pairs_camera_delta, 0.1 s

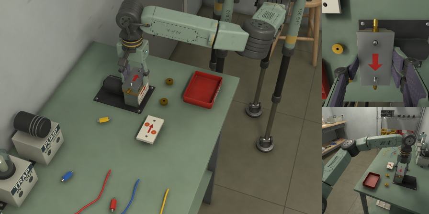R -82 -95 1366, 2 66 75, -93 -26 25, 53. Base. Camera 1057, -2 -66 -75

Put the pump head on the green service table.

position x=+0 y=-3 z=-4 rotation rx=+0.1 ry=-0.1 rz=+0.0 grip=-8 | base forward=+0 left=+0 turn_left=+0.0
